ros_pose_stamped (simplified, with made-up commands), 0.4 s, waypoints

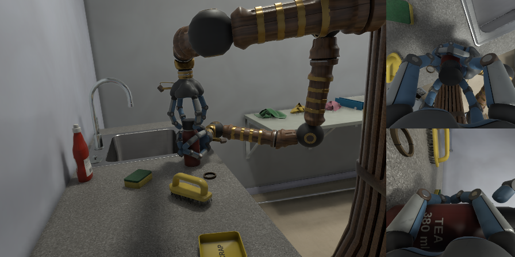R 656 -148 89, 50 87 0, 61 -35 71, 4, tips 0 -12 169, 12 -2 169, 0 12 169, -13 -1 169. L 624 -200 180, 0 0 -100, 52 -85 0, 70, tips 0 45 179, 45 0 179, 0 -45 179, -45 0 179. Camera 555 894 453, 5 -96 -26, -100 -3 -7
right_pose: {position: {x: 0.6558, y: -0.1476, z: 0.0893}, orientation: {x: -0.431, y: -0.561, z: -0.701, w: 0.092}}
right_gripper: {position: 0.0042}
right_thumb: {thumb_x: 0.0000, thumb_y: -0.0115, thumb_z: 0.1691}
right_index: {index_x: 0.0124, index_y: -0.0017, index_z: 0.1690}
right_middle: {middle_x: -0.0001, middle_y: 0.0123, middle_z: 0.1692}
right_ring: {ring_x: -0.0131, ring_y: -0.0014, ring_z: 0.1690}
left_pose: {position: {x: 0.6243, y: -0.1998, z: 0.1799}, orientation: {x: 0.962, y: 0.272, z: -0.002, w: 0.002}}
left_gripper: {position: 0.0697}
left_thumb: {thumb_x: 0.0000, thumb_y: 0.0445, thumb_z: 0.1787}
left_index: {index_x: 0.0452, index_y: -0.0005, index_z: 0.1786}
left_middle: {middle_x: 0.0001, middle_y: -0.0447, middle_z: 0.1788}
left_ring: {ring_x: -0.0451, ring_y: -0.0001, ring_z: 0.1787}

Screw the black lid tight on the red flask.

right_pose: {position: {x: 0.6558, y: -0.1478, z: 0.0886}, orientation: {x: -0.431, y: -0.560, z: -0.702, w: 0.093}}
right_gripper: {position: 0.0000}
right_thumb: {thumb_x: -0.0050, thumb_y: 0.0084, thumb_z: 0.1551}
right_index: {index_x: -0.0058, index_y: 0.0074, index_z: 0.1586}
right_middle: {middle_x: 0.0128, middle_y: -0.0039, middle_z: 0.1600}
right_ring: {ring_x: 0.0075, ring_y: -0.0175, ring_z: 0.1555}
left_pose: {position: {x: 0.6250, y: -0.1995, z: 0.1800}, orientation: {x: 0.789, y: 0.614, z: -0.002, w: 0.001}}
left_gripper: {position: 0.0703}
left_thumb: {thumb_x: 0.0000, thumb_y: 0.0450, thumb_z: 0.1783}
left_index: {index_x: 0.0457, index_y: -0.0005, index_z: 0.1791}
left_middle: {middle_x: 0.0002, middle_y: -0.0453, middle_z: 0.1785}
left_ring: {ring_x: -0.0457, ring_y: -0.0002, ring_z: 0.1784}
